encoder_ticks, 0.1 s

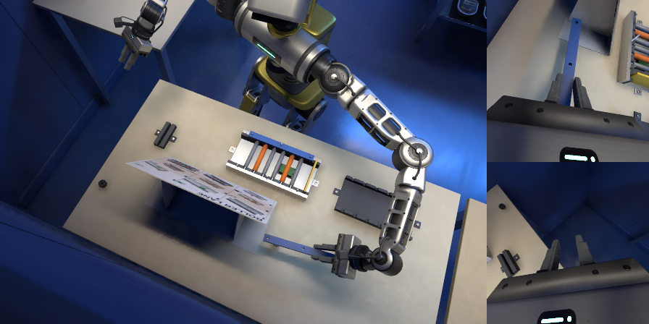R joints 108 103 -109 135 -127 61 51, 403 -403 1002, 70 -13 -70, -18 -98 0, 30. L joints 59 86 -69 65 -42 79 -93, 411 512 948, 33 -63 -71, -89 -46 0, 21. Torso joints 406. Base. Camera 680 458 1979, -29 -27 -92, -71 71 1
3279,3222,812,3589,600,2738,2633,30,2717,3030,1260,2789,1574,2942,985,21,406,0,0,2048

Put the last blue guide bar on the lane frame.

3279,3223,812,3590,599,2738,2633,30,2703,3048,1262,2751,1579,3056,869,11,406,0,0,2048
